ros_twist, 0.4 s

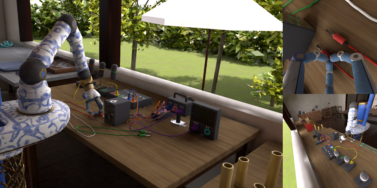R 445 55 768, 4 -55 -83, -5 83 -55, 8, tips 0 -15 131, 9 4 131, -9 4 132. Base. Camera -415 -1159 1376, 67 68 -31, 72 -69 5

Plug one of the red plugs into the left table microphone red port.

twist: {linear: {x: -0.002, y: -0.001, z: 0.071}, angular: {x: 0.00, y: 0.00, z: 0.00}}
gripper: {position: 0.000}
thumb: {thumb_x: 0.000, thumb_y: 0.007, thumb_z: -0.001}
index: {index_x: -0.011, index_y: -0.005, index_z: -0.004}
middle: {middle_x: 0.011, middle_y: -0.006, middle_z: -0.005}
cmd_vel: {linear: {x: 0.000, y: 0.000}, angular: {z: 0.000}}
